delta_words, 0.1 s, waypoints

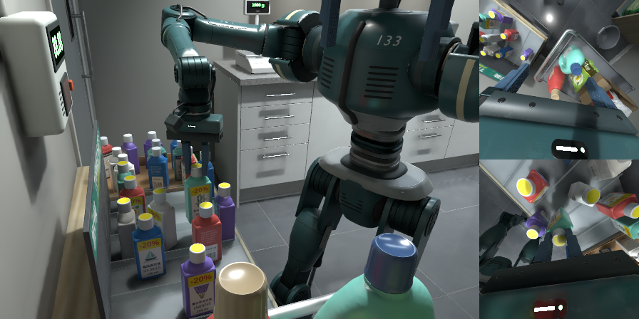R -89 354 710, 0 100 0, -99 0 13, 26. L 151 49 422, 0 100 0, 67 0 -74, 110. Base. Camera 529, 1 42 91, 100 -1 0

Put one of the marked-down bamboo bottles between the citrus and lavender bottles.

R right 1 up 74 ccw 26 close 9 L up 1 B500500500
